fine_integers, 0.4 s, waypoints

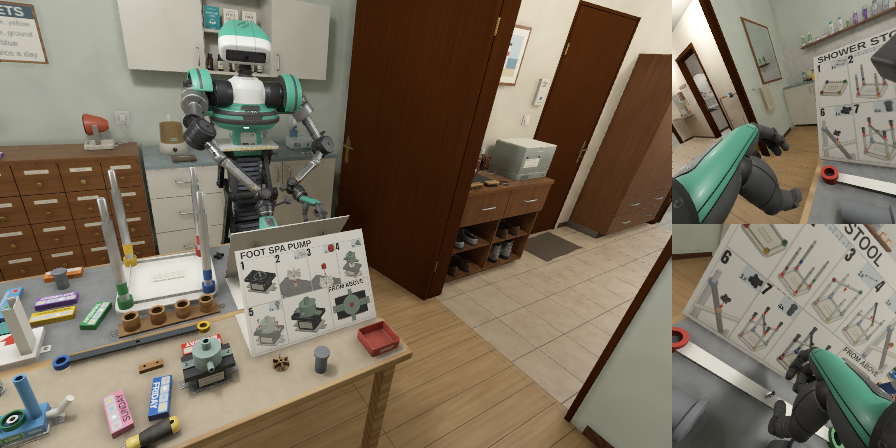R 539 -49 53, 2 1 -100, 100 -4 2, 19, tips 17 23 107, 17 71 107, 6 43 74, -10 40 66, -21 39 59. L 460 166 103, 57 -7 -82, -68 -59 -43, 56, tips 15 -11 124, 24 -82 125, 6 -82 125, -10 -41 66, -21 -39 60. Base. Camera 1674 -454 772, -77 46 -44, 48 87 8
53852,-4893,5317,22669,21703,297,1899,1737,2310,10661,1691,7073,10743,593,4344,7387,-966,3982,6626,-2145,3910,5938,45952,16650,10293,-24900,12974,-8325,5582,1476,-1141,12389,2408,-8200,12523,647,-8247,12503,-995,-4056,6616,-2098,-3857,5994,0,0,0

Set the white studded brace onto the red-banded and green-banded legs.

53837,-4841,-452,22616,21838,95,1859,1741,2300,10662,1670,7081,10704,591,4343,7376,-969,3973,6622,-2129,3910,5942,45923,16617,10268,-24900,12981,-8329,5522,1480,-1128,12389,2406,-8217,12523,644,-8252,12499,-998,-4055,6623,-2069,-3861,6001,3,7,1
